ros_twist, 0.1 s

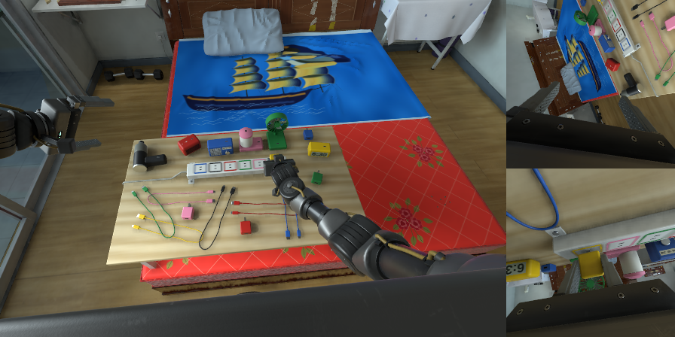R 667 -144 818, 77 0 -64, 0 100 0, 37. L 569 328 1174, 66 -43 -61, -34 55 -76, 110. Base. Head -5 57. Camera 114 -6 1614, 55 -5 -83, -9 -100 0

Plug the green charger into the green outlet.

right_twist: {linear: {x: 0.000, y: 0.001, z: -0.008}, angular: {x: 0.00, y: 0.00, z: 0.00}}
right_gripper: {position: 0.026}
left_twist: {linear: {x: 0.000, y: 0.000, z: 0.000}, angular: {x: 0.00, y: 0.00, z: 0.00}}
left_gripper: {position: 0.110}
cmd_vel: {linear: {x: 0.000, y: 0.000}, angular: {z: 0.00}}
head: {pan: 0.00, tilt: 0.00}
